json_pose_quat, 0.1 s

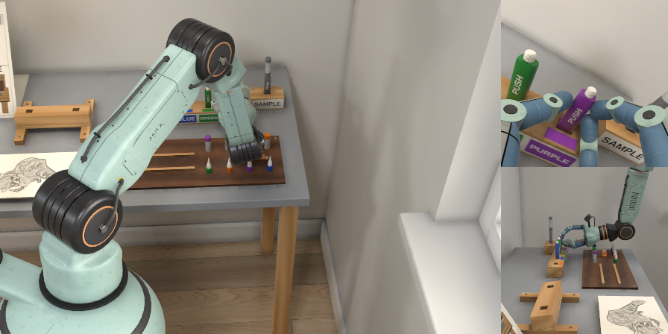R 623 7 877, 84 51 -19, 52 -85 0, 16, tips 0 -22 146, 8 10 143, -8 10 143. Base. Camera -658 -606 2015, 65 29 -70, 41 -91 1
{"arm": {"position": [0.623, 0.007, 0.877], "rotation": [0.174, -0.742, -0.207, -0.614], "gripper": 0.016, "thumb": [0.000, -0.022, 0.146], "index": [0.008, 0.010, 0.143], "middle": [-0.008, 0.010, 0.143]}, "base": [0.000, 0.000, 0.000]}

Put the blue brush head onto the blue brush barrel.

{"arm": {"position": [0.620, 0.005, 0.883], "thumb": [0.000, -0.021, 0.146], "index": [0.008, 0.010, 0.142]}}
